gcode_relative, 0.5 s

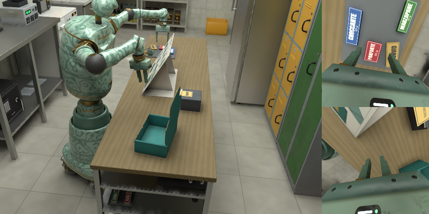R 417 -255 145, 17 0 -99, 92 -35 16, 26. L 421 627 75, 2 -24 -97, -100 -3 -1, 78. Base. Camera 661 -1681 858, -8 85 -52, 99 12 4

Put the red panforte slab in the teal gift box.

T2 G91 G1 X4.2 Y15.0 Z-27.3 A-0.1 B0.1 C-0.8 S65.9
